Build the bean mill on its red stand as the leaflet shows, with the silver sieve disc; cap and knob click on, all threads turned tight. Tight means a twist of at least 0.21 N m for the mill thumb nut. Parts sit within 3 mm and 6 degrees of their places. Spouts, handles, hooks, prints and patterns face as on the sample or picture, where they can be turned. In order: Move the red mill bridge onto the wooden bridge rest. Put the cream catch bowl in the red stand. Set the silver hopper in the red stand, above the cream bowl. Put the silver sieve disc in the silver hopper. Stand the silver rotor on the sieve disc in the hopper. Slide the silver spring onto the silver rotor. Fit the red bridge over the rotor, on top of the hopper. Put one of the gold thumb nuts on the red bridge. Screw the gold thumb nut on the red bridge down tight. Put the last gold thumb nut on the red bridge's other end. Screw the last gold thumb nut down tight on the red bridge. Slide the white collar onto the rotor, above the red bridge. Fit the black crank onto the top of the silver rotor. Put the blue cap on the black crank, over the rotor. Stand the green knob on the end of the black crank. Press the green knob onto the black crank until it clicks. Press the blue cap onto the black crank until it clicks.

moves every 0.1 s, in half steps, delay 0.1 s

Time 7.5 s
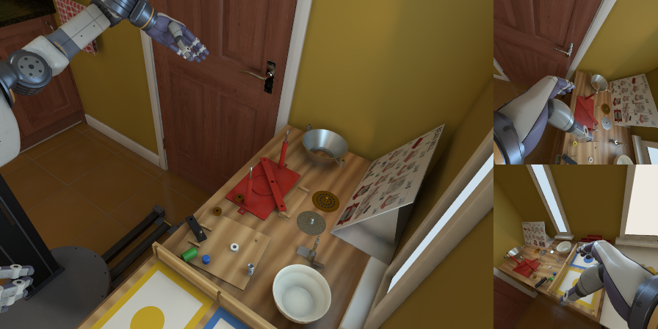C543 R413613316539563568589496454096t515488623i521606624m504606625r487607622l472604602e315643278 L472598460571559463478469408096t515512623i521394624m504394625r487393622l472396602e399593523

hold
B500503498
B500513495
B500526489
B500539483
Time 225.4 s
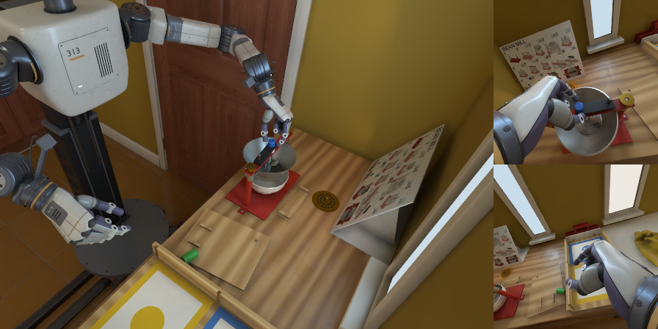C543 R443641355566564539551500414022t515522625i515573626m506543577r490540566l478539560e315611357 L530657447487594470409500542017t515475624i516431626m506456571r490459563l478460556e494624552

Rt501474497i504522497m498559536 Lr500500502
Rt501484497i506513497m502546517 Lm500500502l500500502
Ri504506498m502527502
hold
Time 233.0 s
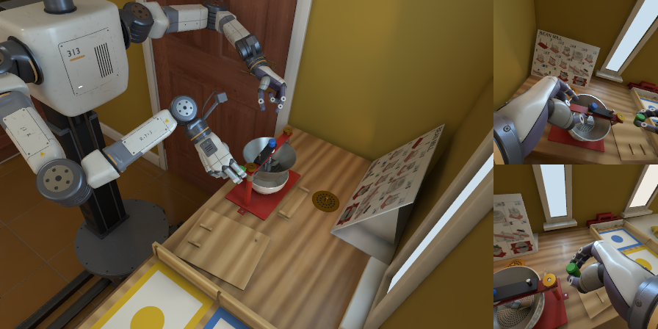C543 R505657414557580518534497406020t515531624i524566625m506566625r490543556l478542550e406641378 L528642469488565425401500516017t515475624i516431626m506457574r490459566l479461560e476615585

R527468542521506467500
R527474542521506465500
R529478541523506465500e506526529
R529482542523506467500e507526531
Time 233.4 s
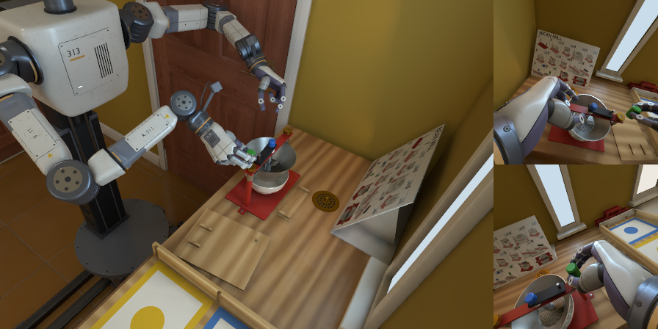C543 R511649423575561526530503405020t515531624i524566625m506566625r490543556l478542550e407646383 L528642469488565425401500516017t515475624i516431626m506457574r490459566l479461560e476615585

R525494535520506470500e503528530
R518512529513504477500e498530527
R514518517509504484500e497522518
R507514511505502491500e496514511
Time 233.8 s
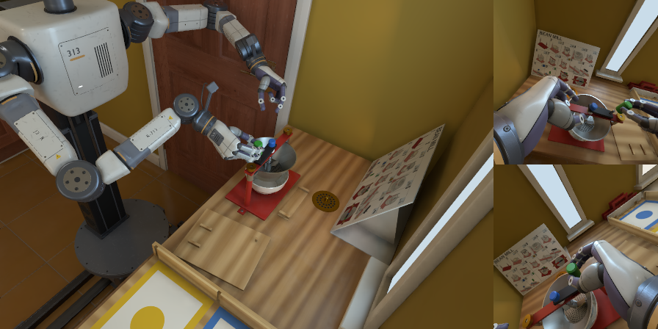C543 R517649429586543529528509404020t515531624i524566625m506566625r490543556l478542550e408651389 L528642469488565425401500516017t515475624i516431626m506457574r490459566l479461560e476615585

hold
R500502500501500498500
hold
hold
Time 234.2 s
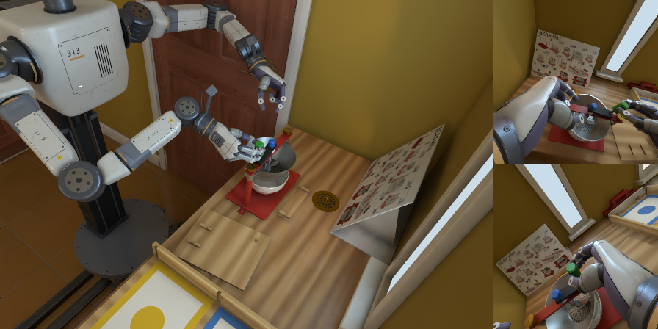C543 R517650430587539529527510404020t515531624i524566625m506566625r490543556l478542550e408653391 L528642469488565425401500516017t515475624i516431626m506457574r490459566l479461560e476615585

hold
R503504503498500506500
R505508504495500509500
R505508506496500507500
R501508503
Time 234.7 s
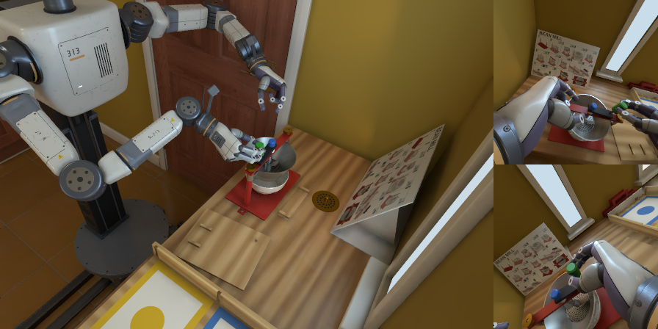C543 R518651430586543528527510404020t515531624i524566625m506566625r490543556l478542550e409652392 L528642469488565425401500516017t515475624i516431626m506457574r490459566l479461560e476615585

R500510500
R500510500t501512497i499492498
hold
hold
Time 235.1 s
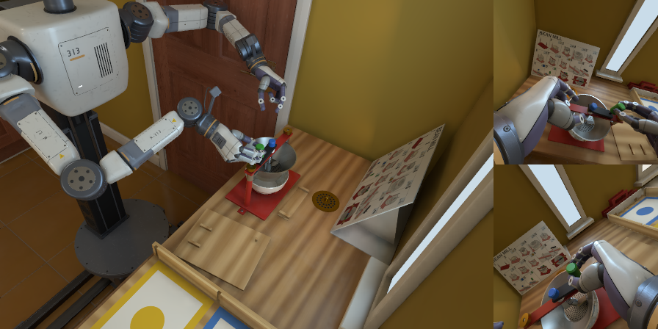C543 R518653431586544528526509404020t515530624i524565625m506566625r490543556l478542550e409653392 L528642469488565425401500516017t515475624i516431626m506457574r490459566l479461560e476615585

hold
R501508503502500501500
R501516503
R501522503
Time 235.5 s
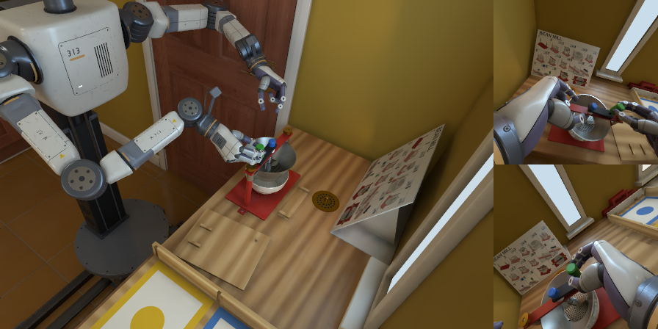C543 R518653431586544528526510404020t515530624i524565625m506565625r490543556l478542550e409653392 L528642469488565425401500516017t515475624i516431626m506457574r490459566l479461560e476615585

R501520503
R501514503
hold
hold
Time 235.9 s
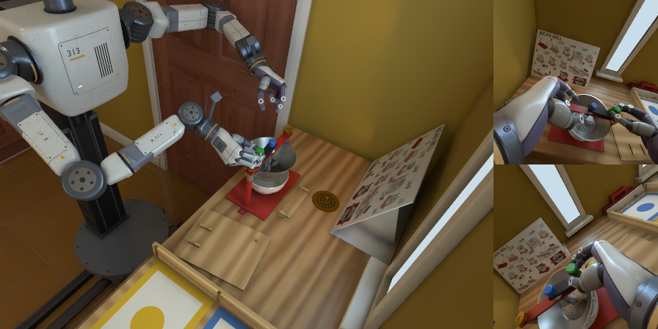C543 R518657431585544528527510404020t515530624i524565625m506565625r490543556l478542550e408655393 L528642469488565425401500516017t515475624i516431626m506457574r490459566l479461560e476615585

Rt501510498i499495499m500496499
Rt500503499i500498499m500499499
Rt500499500i500501500m500501500
Rt500497500i500503500m500503500
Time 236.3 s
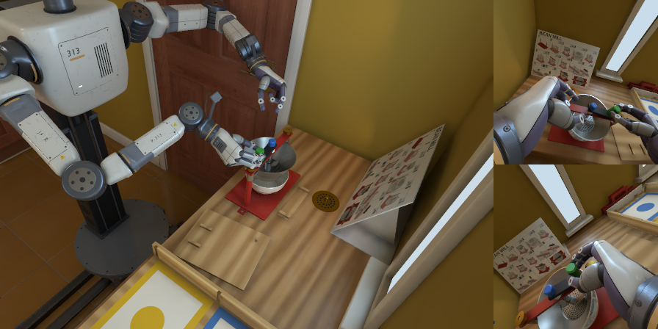C543 R518657431585543528526510404022t515529624i524565625m506566625r490543556l478542550e408655393 L528642469488565425401500516017t515475624i516431626m506457574r490459566l479461560e476615585

Rt500495500i500505500m500505500
Rt500492500i500507500m500507500r500498503l500498504
Rt500494500i500505500m500504500r500498506l500499503
Rr500499504l501498506
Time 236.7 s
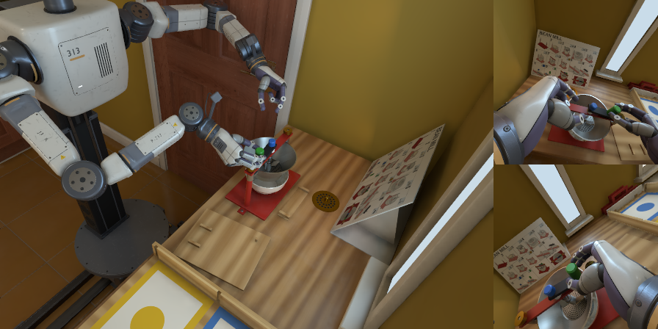C543 R518657431585544528526510404035t515523624i524572625m506572625r490542558l478541552e408655393 L528642469488565425401500516017t515475624i516431626m506457574r490459566l479461560e476615585

Rr500500502l501499503
Rr500500502l500500502
Rl500500502
Rr500500502
Rr500500502
Rr500500502l500500502
Rr500500502 Lt504498500i499497500m500500501
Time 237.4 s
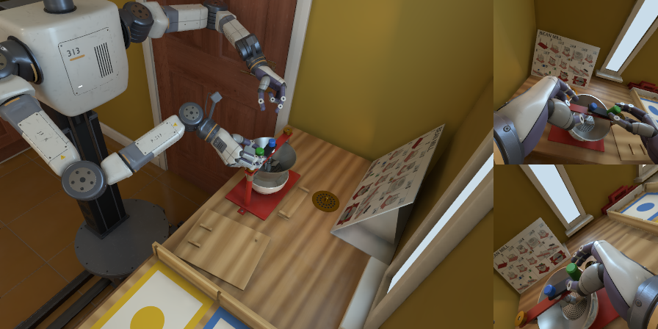C543 R518657431585544528526510404037t515521624i524573625m506573625r490541564l478539558e408655393 L528642469488565425401500516017t515475624i516431626m506457574r490459566l479461560e476615585

Lt527487498i500479499m499499514r500501507l500500501
Rr500499501 Lt547466486i501451490m497470546r499493532l499500514
Rr500499501l501500500 Lt546449469i508441479m496418543r494453553l492478540
Lt520441457i511451474m499399513r494408532l483435536
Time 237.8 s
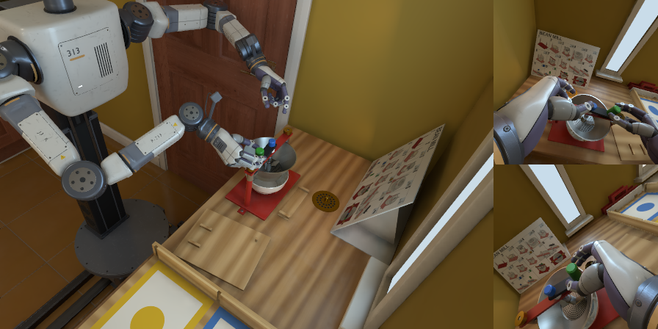C543 R518657431585544528526510404037t515521624i524573625m506573625r490541566l478539559e408655393 L528642469488565425401500516020t554454618i516395622m504444610r489458589l478462570e476615585

Lt495452463i509477484m501426485r494410500l481421509
Li505491492l487441485
Lt492491493i500502502m501494495l496477485
Lt497506506i494522517m499520512r500506504l499495496
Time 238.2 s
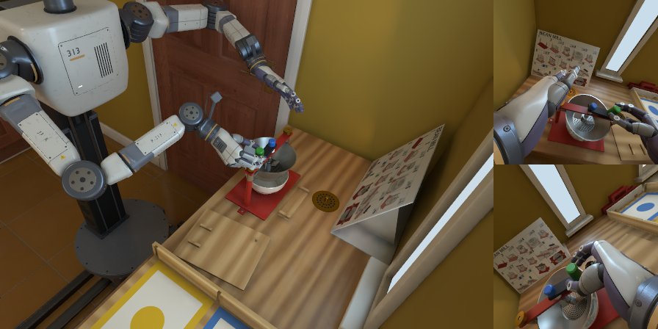C543 R518657431585544528526510404037t515521624i524573625m506573625r490540566l479539559e408655393 L528642469488565425401500516027t559398575i526360601m504352608r483361603l459380588e476615585

Lt494521513i490555528m499568515r502546517l502516510
Lt483535512i493579520m501596482r505587497l511559513
Lt471543501i498568506m503576454r507583459l517578482
Lt472537493i500538497m502534455r505548451l514557460
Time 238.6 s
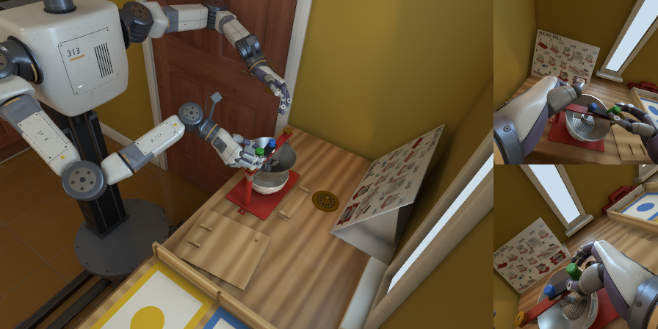C543 R518657431585544528526510404037t515521624i524573625m506573625r490540566l479539559e408655393 L528642469488565425401500516000t546424589i516427629m504440609r486433613l466422604e476615585

Lt482523495i501513497m501506479r502512470l509520464
Lt492509497i500504499m500500493l503502486
Lt497503499i500502499r500500494l501500495
R492496498 L499500489505502497500t498502499i500502499
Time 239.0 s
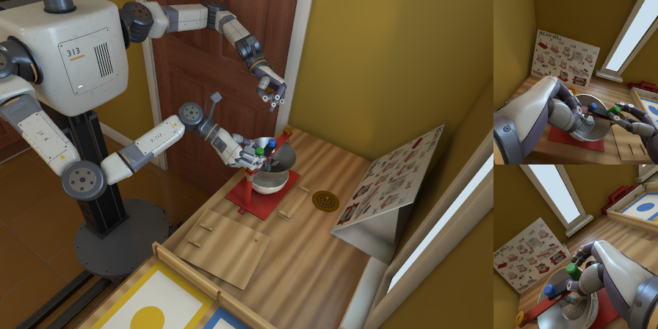C543 R518657431585544528526510404037t515521624i524573625m506573625r490540566l479539559e408655393 L528642469488565425401500516000t524454583i517450625m506456575r490460571l477461563e476615585

R479490493e491498482 L496502467519508493500t498502499i500502499
R462484486e480498471 L491502449529514488500t499500498i500499500
R448476480e471500464 L487502440533518487500t499499498i500498501
R435472467499496502500e459498452 L487504440533518487500t499499499i500498501
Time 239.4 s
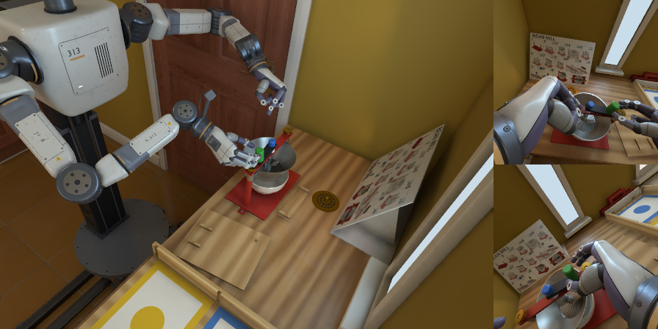C543 R513655430586544528526510404037t515521624i524573625m506573625r490540566l479539559e406655390 L526642463487575435403503523000t522457581i518454624m506456574r490460566l478461560e480618579

R428470455496492505500e447492435 L487504440533516487500
R429474438491484508500e433480420 L489504442534516485500
R432476422489480509500e419466410 L489504442536516486500
R433476412488476511500e408454406 L489504442535516488500
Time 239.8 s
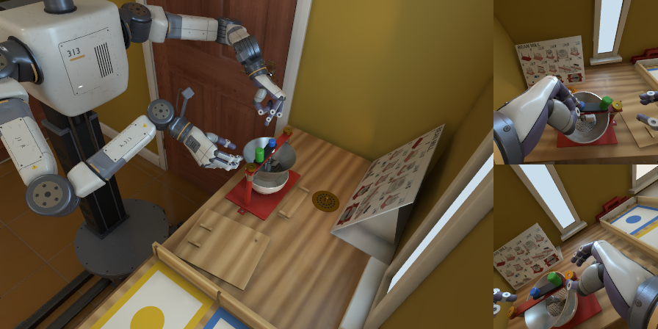C543 R497649418581549534535507406037t515521624i524573625m506573625r490540566l479539559e391651374 L524644450489591459407505537000t521456580i518452625m506456574r490460566l478461560e492621559

R432476410488474513500e401446413 L487504440533516487500
R429476411486474512500e395440421 L487506441533518487500
R431476413486474512500e388434430 L487506441533518487500
R438480422488478511500e401436448 L488504446531516487500
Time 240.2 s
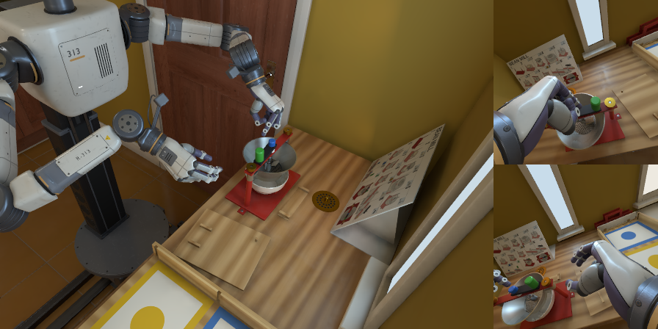C543 R482644401569559542550502414037t515521624i524573625m506573625r490540566l479539559e370639358 L521646439493598482413503549000t521456580i518452625m506456574r490460566l478461560e497619541

R451482435491482508500 L487504448529514488500
R466488456492486506500 L491504462524512491500
R481492475 L495504475514508494500
R492496491497496501500 L499502489508504496500
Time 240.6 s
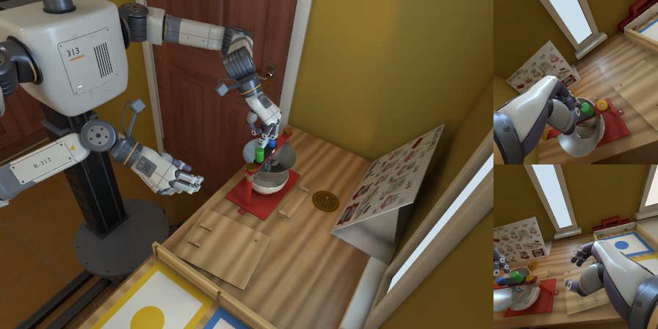C543 R474642391562564545558500419037t515521624i524573625m506573625r490540566l479539559e359632353 L519646432499600499417500556000t521456580i518452625m506456574r490460566l478461560e499616530

R498500499
R500500500
hold
hold
L501514503
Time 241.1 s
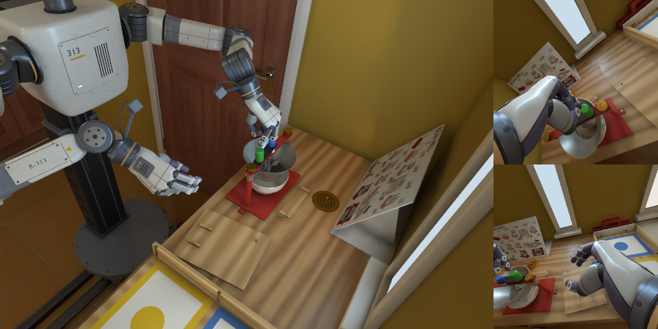C543 R474642390562564545559500419037t515521624i524573625m506573625r490540566l479539559e357631353 L519646431500600500418500557000t521456580i518452625m506456574r490460566l478461560e499616527

L505528506
L505534506
L503530505
L499534504
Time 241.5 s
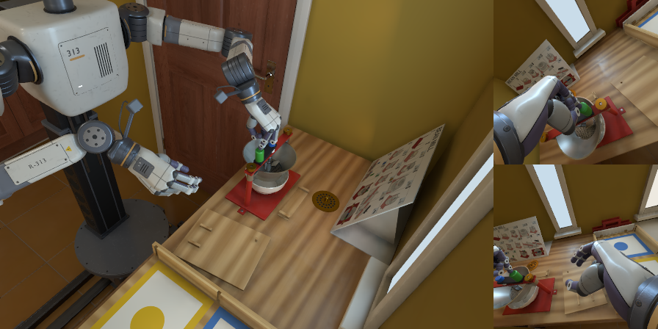C543 R474642390562564545559500419037t515521624i524573625m506573625r490540566l479539559e357631353 L520650432501600500418501557000t521456580i518453624m506456574r490460566l478461560e499618528

L501548504
L503560505i499498501
L502570507i499497501
L500572508i499497501
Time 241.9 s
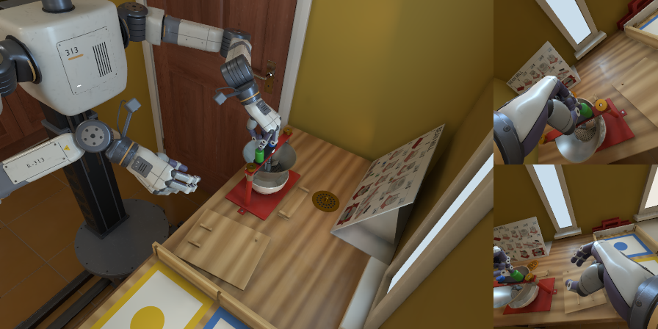C543 R473641391562564545559499419037t515521624i524573625m506573625r490540566l479539559e357631353 L520651431503600498418504557000t521456580i518455623m506456574r490460566l478461560e498619529

hold
Li499496501
Li499495502
Li498493502
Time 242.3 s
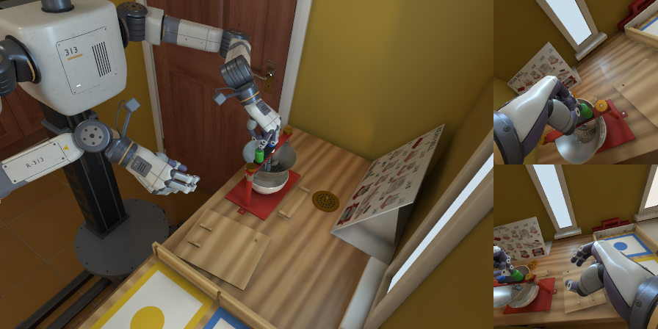C543 R473641391562564545559499419037t515521624i524573625m506573625r490540566l479539559e357631353 L521651431504600497418505557000t521456580i518456623m506456574r490460566l478461560e498620529

L495562509i498492503
L496542507i498491503e499504502
L496524505e501498498
L499504502i498493502e502490494
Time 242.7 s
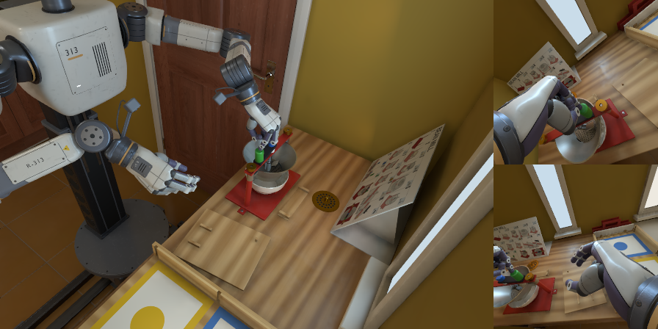C543 R473641391562564545559500419037t515521624i524573625m506573625r490540566l479539559e357631353 L520651432503600498418504557000t521456580i518454624m506456574r490460566l478461560e498619529

L505486510
L517474526i499494502
L528476546i499500500
L537494564i501504499
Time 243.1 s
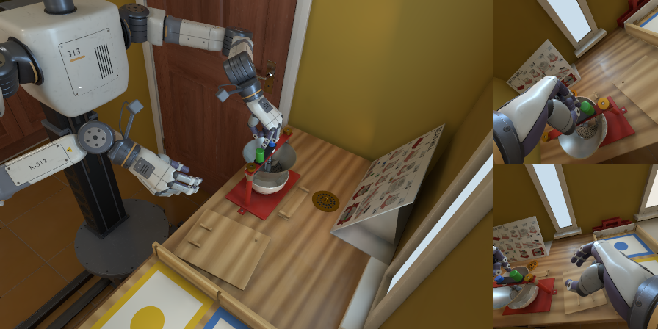C543 R474642390562564545559500419037t515521624i524573625m506573625r490540566l479539559e357631353 L521648434501600500418500557000t521456580i516447626m506456574r490460566l478461560e499617530

L539512562i501505499
L535522551
L522520532
L512514516
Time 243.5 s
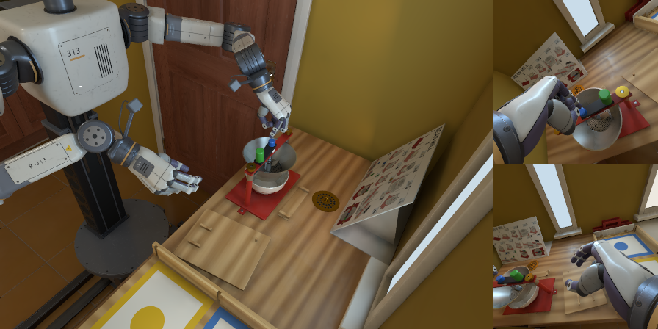C543 R474641390562564545559500419037t515521624i524573625m506573625r490540566l479539559e357631353 L529649445500600500418500557000t521456580i517452625m506456574r490460566l478461560e498617540

L505506506
hold
hold
hold
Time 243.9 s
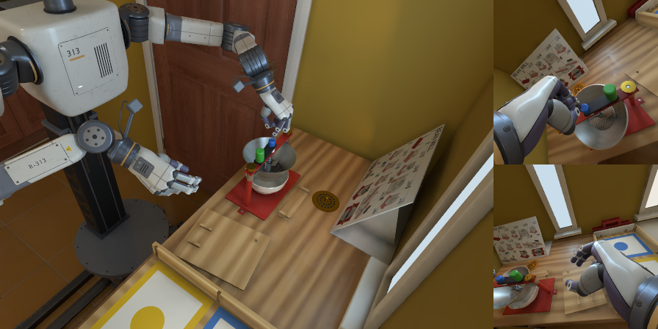C543 R474642390562564545559500419037t515521624i524573625m506573625r490540566l479539559e357631353 L530651448500600500418500557000t521456580i517452625m506456574r490460566l478461560e497618543

L500512500
L500522500
L499530502
L501530503
L499538502
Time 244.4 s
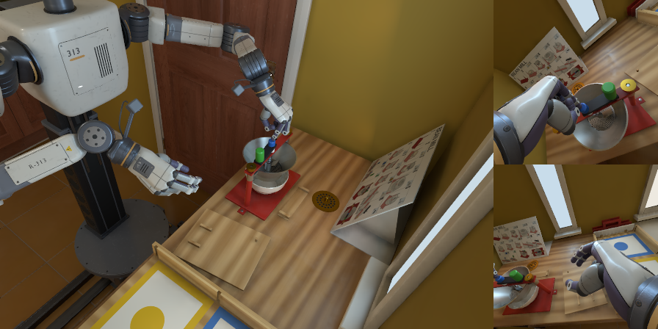C543 R474642390562564545559500419037t515521624i524573625m506573625r490540566l479539559e357631353 L531653448501600500418501557000t521456580i518453624m506456574r490460566l478461560e497619543

L500548500e497512501
L499560502e497514503
L499568504e496516505
L496570505i499494502
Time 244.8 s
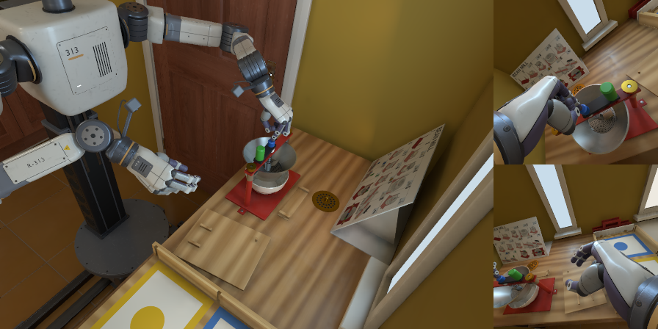C543 R473641391562564545559499419037t515521624i524573625m506573625r490540566l479539559e357631353 L531654447503600497418504556000t521456580i518457623m506456574r490460566l478461560e497619544

Li498492503
Li498491503
L494570506508500507500i498490503
Li498491503
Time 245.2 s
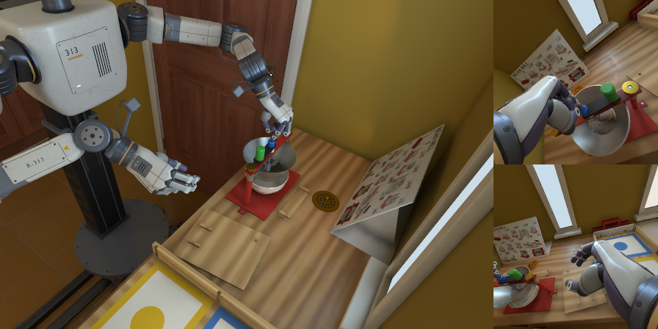C543 R473641391562564545559499419037t515521624i524573625m506573625r490540566l479539559e357631353 L531654447503600496417505556000t521456580i518458622m506456574r490460566l478461560e497619544

hold
R525506508 L499560502
R546508527501500503500 L499542504i498492503
R568512550 L499522502
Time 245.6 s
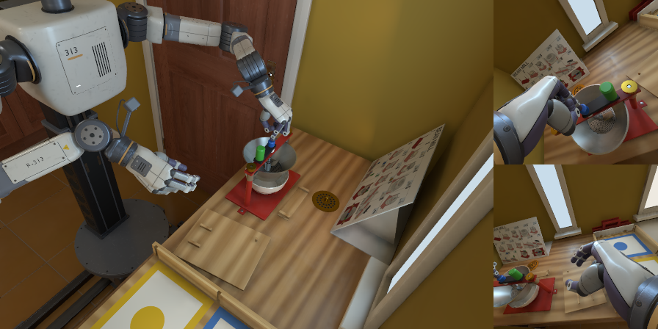C543 R473641391562564545559499419037t515521624i524573625m506573625r490540566l479539559e358632353 L531654447503600496417504556000t521457581i518456623m506456574r490460566l478461560e497620544

R582512565e602520530 L499502502i498490503
R588510575e610516538 L500482506501498504500i498489503
R585508577500502500500e609514546 L499464516492494506500i498491502
R581506577e603514553 L496458526481490509500i499500500
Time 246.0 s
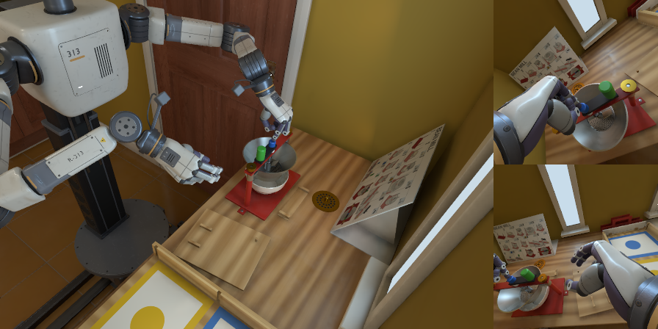C543 R488643403561564545559501419037t515521624i524573625m506573625r490540566l479539559e377636358 L531653448500600499417501556000t521456580i516447626m506456574r490460566l478461560e497618544

R580508579e599510558 L494470532474488511500i501507498
R582508580502500501500e594506563 L493486536469486511500i501506498
R584510579e590502568 L495492536467484513500i501505499
R575508569e575498563 L498492535467484513500i500502499
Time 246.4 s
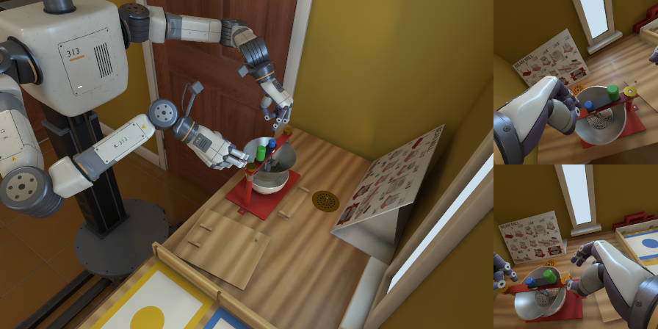C543 R507645421561564546559502419037t515521624i524573625m506573625r490540566l479539559e401638373 L529647454493598480412504547000t521456580i517451625m506456574r490460566l478461560e493618557

R558506556 L496492534469484513500i500501500
R539504537 L493492536469484513500i500501500
R521504521500502500500 L491492535469484511500
R510502507 L493492536469484511500
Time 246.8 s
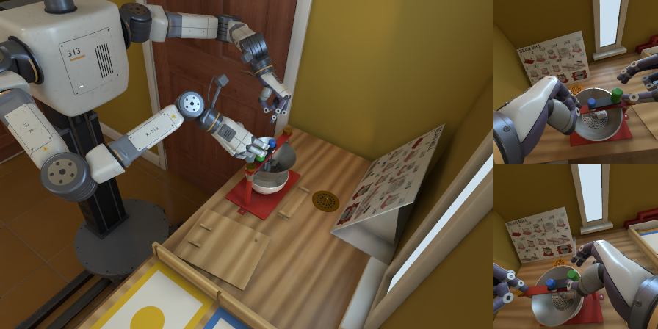C543 R518646431561564546559502419037t515521624i524573625m506573625r490540566l479539559e410637380 L528645459489591460407505537000t521456580i517452625m506456574r490460566l478461560e489619567

L494492534467484513500
L494494534469486513500
R500500500 L494494532471486512500i500499500
L495496524479488508500
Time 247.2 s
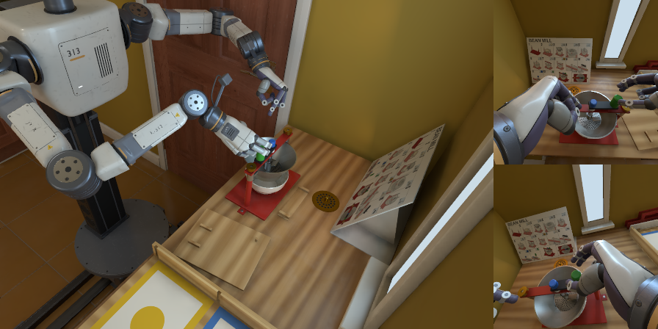C543 R519646432562565545558502419037t515521624i524573625m506573625r490540566l479539559e411637382 L527642465487579440404504526000t521456580i517453624m506456574r490460566l478461560e481617578

L498498514486492504500i500499500
L498500506493498502500
L501502503497500501500i500498501
Li500498501
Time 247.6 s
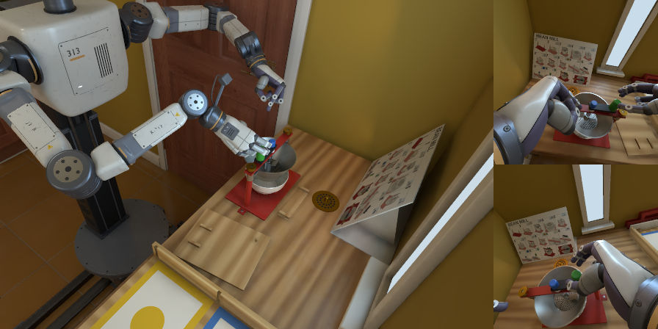C543 R519646432562564545558502419037t515521624i524573625m506573625r490540566l479539559e411637382 L526641469488571431402502520000t521456580i518454624m506456574r490460566l478461560e477615584

hold
hold
R501516498
R501530496
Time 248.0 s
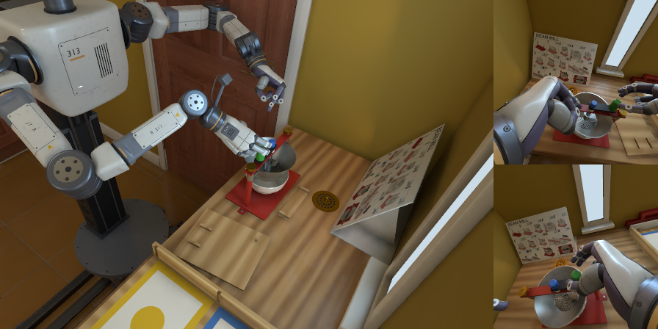C543 R519646432562564545558502419037t515521624i524573625m506573625r490540566l479539559e411637382 L526642469487571431402502520000t521456580i518452625m506456574r490460566l478461560e477615584

R501538496
R501532498501500498500t500505500i500495500m500496500
R501528498
R500520500t500501500i500499500m500501500e494506498
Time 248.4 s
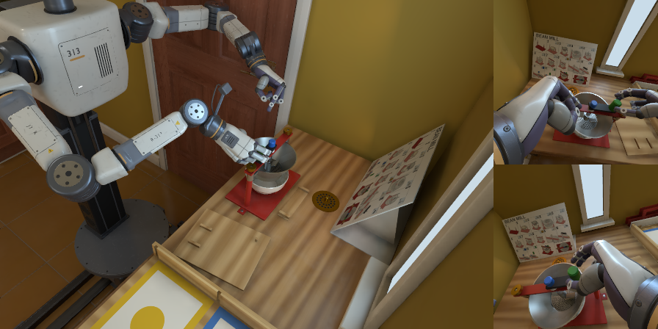C543 R519653431562564545558502419033t515523624i524571625m506571625r490540566l479539559e409641382 L527642469487571431402502520000t521456580i518452625m506456574r490460566l478461560e477615584

R500510500t500505499i499498499m500498500r500500499l500500499
Rt500499500i500499500m500501500r499500500l500499500
Rt500504500i500497500m500498500r500500499
Ri500497500m500496500r500500501l500500501
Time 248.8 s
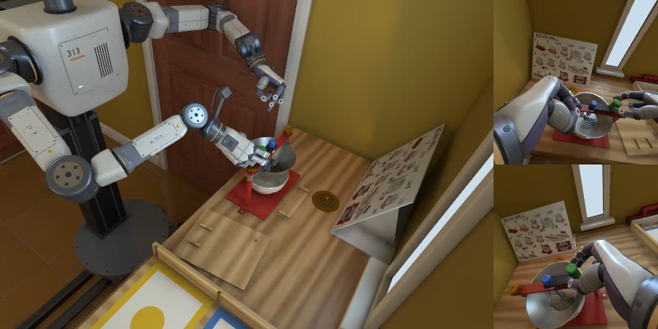C543 R519655431562564545558501419028t515526624i524568625m506570625r490540566l479539559e409642382 L527642469487571431402502520000t521456580i518452625m506456574r490460566l478461560e477615584

Rt500504500i500496500
Rt500504500i500496500m500496500
Rt500499500i500501500m500496500
Rm500496500
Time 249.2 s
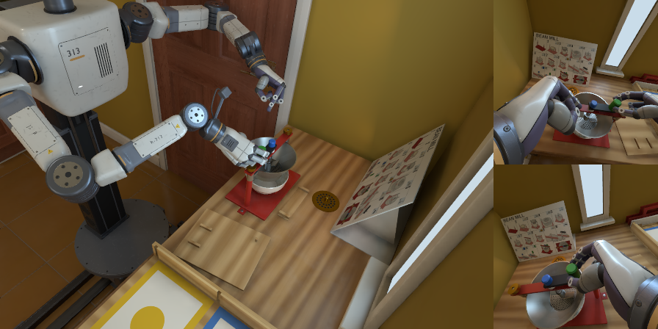C543 R519655431562564545558502419023t515528625i524565626m506566625r490540566l479539560e409642382 L527642469487571431402502520000t521456580i518452625m506456574r490460566l478461560e477615584

Rt500502500i500498500m500501500
Rt501508498i500495499m500500499r500500498l500500499
Rt501513497i499494499m500498499r500500497l501500497
Rt501512497i499494499m500495499r500500497
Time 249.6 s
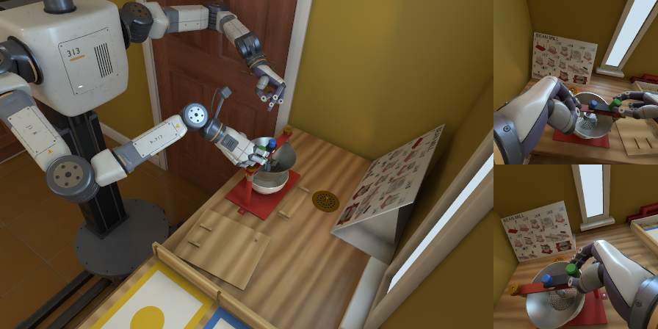C543 R519655431562564545558502419022t515529624i524565625m506565625r490540565l479539559e409642382 L527642469487571431402502520000t521456580i518452625m506456574r490460566l478461560e477615584

Ri499494498m500495498r500500497l501501497
Ri499493498r500500497l501500497
Rr500500497l500500498
Rr500500497l500500498
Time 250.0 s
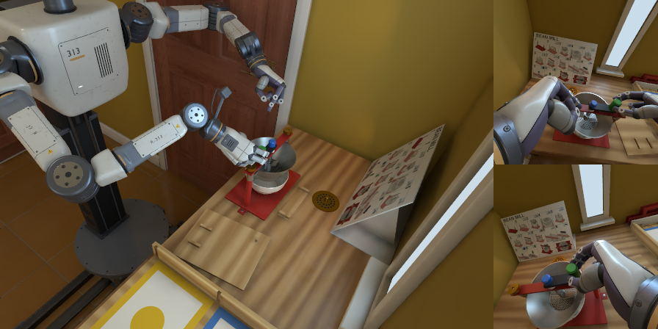C543 R519655431562564545558501419020t515529624i524565625m507564625r490540562l479539555e409642382 L527642469487571431402502520000t521456580i518452625m506456574r490460566l478461560e477615584

hold
R499500502r500501497l500501498
R498496508
R496496511
R498496508m499496499r500501498l500501498
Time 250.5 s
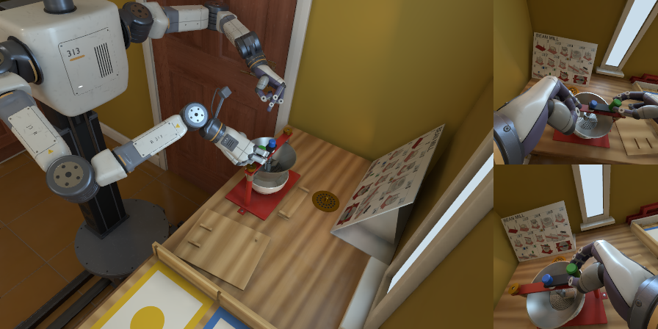C543 R519655431562564545558502419020t515529624i524565625m507564624r490541558l479540553e409642382 L527642468487571431402502520000t521456580i518452625m506456574r490460566l478461560e477615584

hold
R498502499
Rt501506499i500497500m500498500
Rt501500500i501500500m501500500r500500501l500499501
